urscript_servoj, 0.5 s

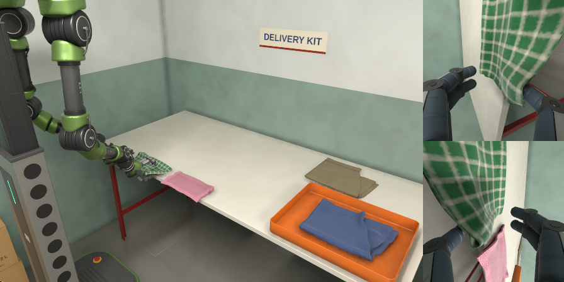R joints -30 -16 74 -19 -39 43, 427 -123 840, 90 -1 -44, 44 0 90, 54, tips 0 -36 146, 12 35 146, -12 34 147. L joints -39 -13 72 -22 -42 52, 429 77 841, 90 -1 -44, -44 1 -90, 53, tips 0 36 145, 12 -35 146, -12 -34 147. Torso joints 843. Base. Camera -465 -1340 1704, 67 60 -43, 66 -75 -2
servoj([-0.5159, -0.2813, 1.2989, -0.3288, -0.6820, 0.7461]) # right
rq_move(147) # right
set_thumb([0.000, -0.036, 0.146]) # right
set_index([0.012, 0.035, 0.146]) # right
set_middle([-0.012, 0.034, 0.147]) # right
servoj([-0.6721, -0.2220, 1.2520, -0.3890, -0.7286, 0.9145]) # left
rq_move(147) # left
set_thumb([0.000, 0.036, 0.145]) # left
set_index([0.012, -0.035, 0.146]) # left
set_middle([-0.012, -0.034, 0.147]) # left
set_torso([0.843])
set_base([0.000, 0.000, 0.0000])

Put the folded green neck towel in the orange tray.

servoj([-0.5242, -0.2750, 1.2692, -0.3426, -0.6624, 0.7692]) # right
rq_move(183) # right
set_thumb([0.000, -0.027, 0.146]) # right
set_index([0.012, 0.025, 0.147]) # right
set_middle([-0.012, 0.025, 0.147]) # right
servoj([-0.6837, -0.2168, 1.2229, -0.4042, -0.7103, 0.9424]) # left
rq_move(180) # left
set_thumb([0.000, 0.028, 0.145]) # left
set_index([0.012, -0.026, 0.146]) # left
set_middle([-0.012, -0.025, 0.147]) # left
